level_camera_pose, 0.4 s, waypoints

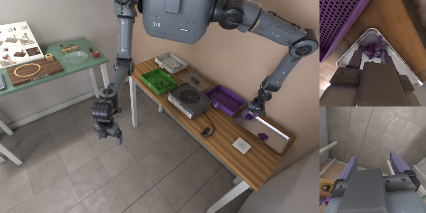R -190 717 441, 0 100 0, -96 0 29, 94. L 695 858 760, 0 100 0, 97 0 -25, 54. Base. Camera 876, 5 73 69, 100 -7 0
R453679360500600500404500529094 L674715440500600500597500475054 B500500500

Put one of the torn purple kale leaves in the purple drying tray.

L671698445500600500597500478054
